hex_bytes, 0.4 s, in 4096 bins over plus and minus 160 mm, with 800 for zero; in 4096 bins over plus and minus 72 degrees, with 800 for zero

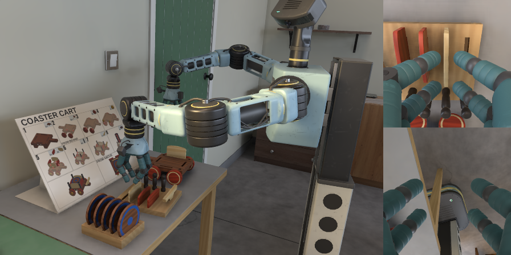R -71 374 1418, -1 100 1, 56 0 83, 47, tips 19 -32 131, 19 32 131, -19 31 131, -19 -31 131. L -156 439 911, 0 100 0, -95 0 30, 12, tips 19 14 131, 19 -14 131, -19 -14 131, -19 14 131. Base. Camera 533, 2 28 96, 100 -5 0

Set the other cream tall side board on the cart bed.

80080080080080080094A8008008008008008008008008008008008007F28087FF800800800E50800800800800800800800800800800800800800800800
